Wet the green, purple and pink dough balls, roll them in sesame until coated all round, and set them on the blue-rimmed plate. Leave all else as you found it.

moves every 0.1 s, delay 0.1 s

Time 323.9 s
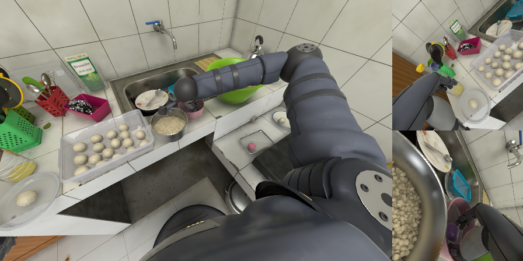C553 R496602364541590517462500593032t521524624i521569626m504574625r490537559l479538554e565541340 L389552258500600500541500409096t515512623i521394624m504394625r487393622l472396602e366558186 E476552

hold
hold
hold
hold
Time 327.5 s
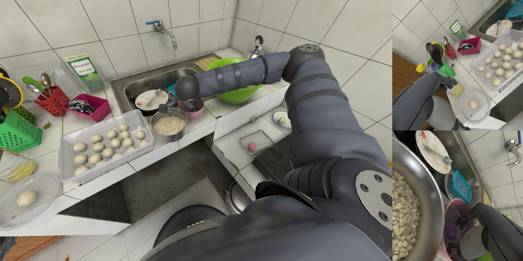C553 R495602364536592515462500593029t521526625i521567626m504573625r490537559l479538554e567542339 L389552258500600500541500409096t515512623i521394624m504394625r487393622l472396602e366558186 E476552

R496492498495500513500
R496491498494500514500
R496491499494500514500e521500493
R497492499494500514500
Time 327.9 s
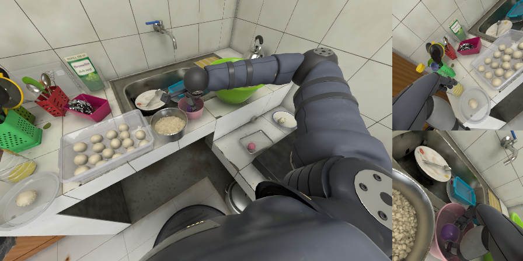C553 R493598363517598507462500593029t521526625i521567626m504573625r490537559l479538554e575543337 L389552258500600500541500409096t515512623i521394624m504394625r487393622l472396602e366558186 E476552

R497493499495500513500
R497493498496500510500
R496483497
R495472495
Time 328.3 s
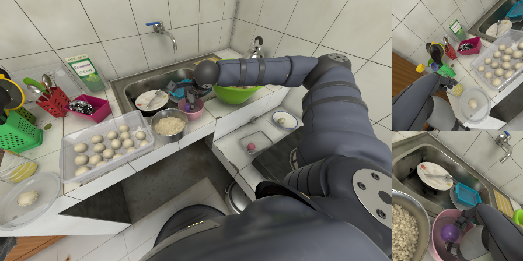C552 R495596361499600499463500593029t521526625i521567626m504573625r490537559l479538554e587545332 L393553257500600500541500409096t515512623i521394624m504394625r487393622l472396602e370560186 E476552

R490467487502500496500
R484469479503500492500
R477480472504500489500e459475511
R473493467505500487500e448476511
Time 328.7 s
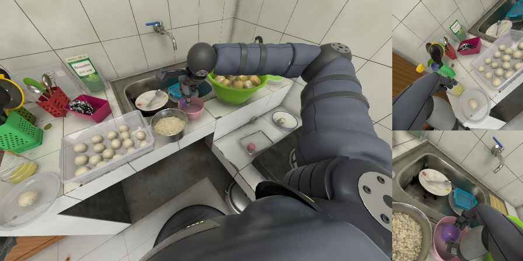C552 R491583355503600501463500593029t521526625i521567626m504573625r490537559l479538554e580538334 L393553257500600500541500409096t515512623i521394624m504394625r487393622l472396602e370559186 E476552

R473503466505500487500e444483509
R475509469505500488500e445489506
R480510475504500491500
R485508482503500493500
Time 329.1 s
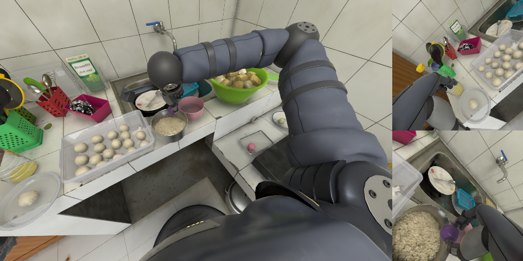C552 R480585337522597509463500593029t521526625i521567626m504573625r490537559l479538554e556532334 L393555253500600500541500409096t515512623i521394624m504394625r487393622l472396602e369561182 E476552

R493505490
R498502497
hold
hold
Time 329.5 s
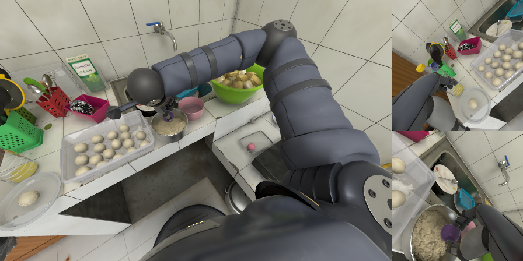C552 R476587333529595512463500593029t521526625i521567626m504573625r490537559l479538554e547532334 L393555253500600500541500409096t515512623i521394624m504394625r487393622l472396602e369561182 E476552

R502511500501500495500e493495498
R504524501503500491500e483492496
R504528501504499490500e480497497
R503527501505499490500e478499497
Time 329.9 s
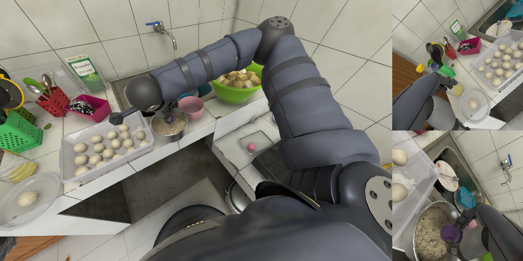C552 R478590337535593514463500593029t521526625i521567626m504573625r490537559l479538554e543528337 L393553257500600500541500409096t515512623i521394624m504394625r487393622l472396602e370559186 E476552

R504523501504500491500e479497496
R503517501503500493500e484498497
R502512501502500496500e489501498
R501508500501500498500e493503499
